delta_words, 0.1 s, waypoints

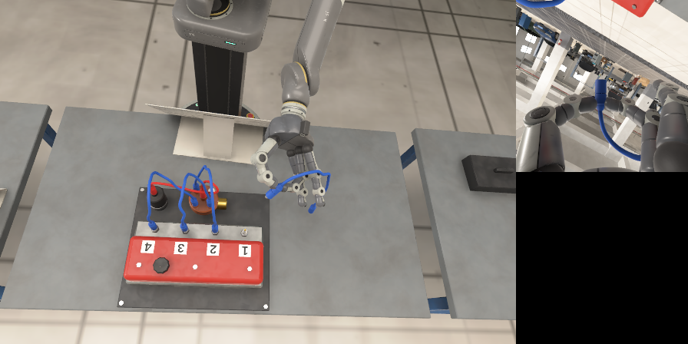R 121 663 270, -18 22 -96, 89 45 -6, 11, tips 0 -20 157, 30 94 176, 0 14 160, -30 99 175. Base. Camera 1055, 10 90 42, 99 -11 0

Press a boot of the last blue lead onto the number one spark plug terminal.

R right 1 near 1 tipaway 0 close 11t500519489i500500500m500471479 B501500500
